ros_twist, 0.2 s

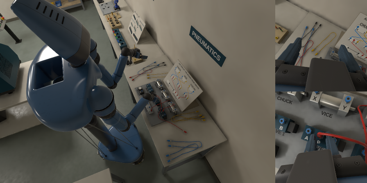R 500 60 866, 50 28 -82, 50 -87 0, 26. L 504 371 1178, 72 26 -64, 34 -94 0, 94. Base. Camera 175 -661 2134, 12 56 -82, 93 -34 -10

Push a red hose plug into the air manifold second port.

right_twist: {linear: {x: -0.028, y: -0.019, z: 0.094}, angular: {x: -0.03, y: -0.01, z: 0.02}}
right_gripper: {position: 0.026}
left_twist: {linear: {x: 0.000, y: 0.000, z: 0.000}, angular: {x: 0.00, y: 0.00, z: 0.00}}
left_gripper: {position: 0.094}
cmd_vel: {linear: {x: 0.000, y: 0.000}, angular: {z: 0.00}}
